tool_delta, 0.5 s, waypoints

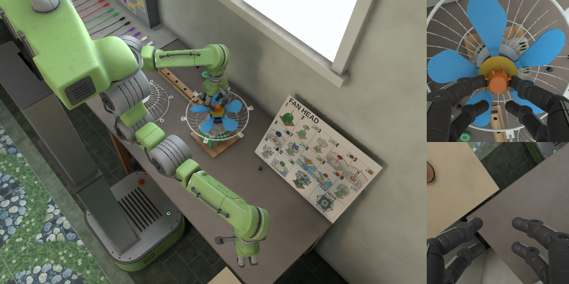R 95 1142 327, 0 100 1, -12 -1 99, 36, tips 19 -26 147, 18 26 146, -18 26 147, -18 -26 147. L 8 1144 904, 0 100 0, -87 0 -49, 26, tips 19 20 147, 18 -21 147, -18 -19 147, -18 18 147. Base. Camera 1350, 0 84 54, 100 0 0

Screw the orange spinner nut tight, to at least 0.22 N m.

R500500500500500500501t500500500i500500500m500500500r500501500 L500500500500500500480t500481491i500528487m500524489r500476489 B500500500
